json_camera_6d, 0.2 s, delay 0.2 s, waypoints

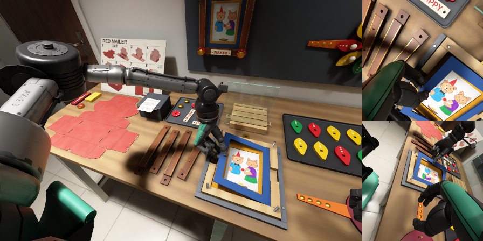R 370 189 289, 7 74 67, -77 -39 51, 35, tips 15 22 124, 24 72 125, 7 72 125, -10 40 66, -21 39 60. L 134 107 505, 60 80 6, 54 -35 -76, 0, tips 14 -39 124, 24 -53 126, 6 -53 126, -10 -43 56, -22 -42 51. Base. Head 30 35. Camera 481, -7 -74 -67
{"right": {"position": [0.370, 0.189, 0.289], "rotation": [-0.635, 0.552, -0.540, -0.769, -0.387, 0.508], "gripper": 0.035, "thumb": [0.015, 0.022, 0.124], "index": [0.024, 0.072, 0.125], "middle": [0.007, 0.072, 0.125], "ring": [-0.010, 0.040, 0.066], "little": [-0.021, 0.039, 0.060]}, "left": {"position": [0.134, 0.107, 0.505], "rotation": [0.588, -0.491, 0.643, 0.541, -0.352, -0.764], "gripper": 0.000, "thumb": [0.014, -0.039, 0.124], "index": [0.024, -0.053, 0.126], "middle": [0.006, -0.053, 0.126], "ring": [-0.010, -0.043, 0.056], "little": [-0.022, -0.042, 0.051]}, "base": [0.000, 0.000, 0.000], "head": [0.522, 0.609]}

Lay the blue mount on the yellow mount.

{"right": {"position": [0.370, 0.189, 0.288], "rotation": [-0.635, 0.552, -0.540, -0.769, -0.388, 0.508], "gripper": 0.035, "thumb": [0.015, 0.021, 0.124], "index": [0.024, 0.072, 0.125], "middle": [0.006, 0.071, 0.125], "ring": [-0.010, 0.040, 0.066], "little": [-0.021, 0.039, 0.060]}, "left": {"position": [0.135, 0.117, 0.515], "rotation": [0.559, -0.456, 0.693, 0.697, -0.195, -0.690], "gripper": 0.000, "thumb": [0.016, -0.050, 0.120], "index": [0.022, -0.043, 0.122], "middle": [0.005, -0.046, 0.122], "ring": [-0.011, -0.042, 0.056], "little": [-0.021, -0.041, 0.051]}, "base": [0.000, 0.000, 0.000], "head": [0.522, 0.608]}
